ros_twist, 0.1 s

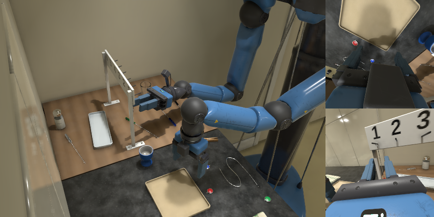R 626 -300 167, 99 -4 16, -4 -100 0, 28. L 636 -50 66, 0 0 -100, 0 -100 0, 94. Base. Camera 1152 336 796, -56 -55 -62, -71 71 1

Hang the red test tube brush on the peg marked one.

right_twist: {linear: {x: -0.019, y: 0.008, z: -0.002}, angular: {x: 0.00, y: 0.00, z: 0.00}}
right_gripper: {position: 0.028}
left_twist: {linear: {x: 0.000, y: 0.000, z: 0.000}, angular: {x: 0.00, y: 0.00, z: 0.00}}
left_gripper: {position: 0.094}
cmd_vel: {linear: {x: 0.000, y: 0.000}, angular: {z: 0.00}}
